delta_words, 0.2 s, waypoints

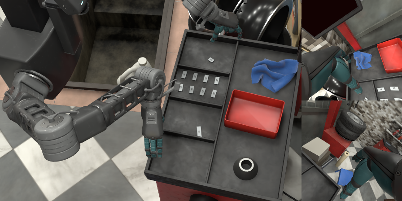R -102 1471 676, 0 100 0, -4 0 -100, 96, tips 15 -12 123, 21 106 124, 4 106 125, -13 107 122. L 146 1504 1082, 0 100 -2, -100 0 -6, 57, tips 15 3 125, 15 -95 125, 6 -43 74, -10 -40 66. Base. Camera 1755, -7 87 48, 100 9 0

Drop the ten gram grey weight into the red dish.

R right 0 L left 5 down 22 away 6 tipnear 3 ccw 4 close 11t500494499i500512488m500500500r500500500 B500500500
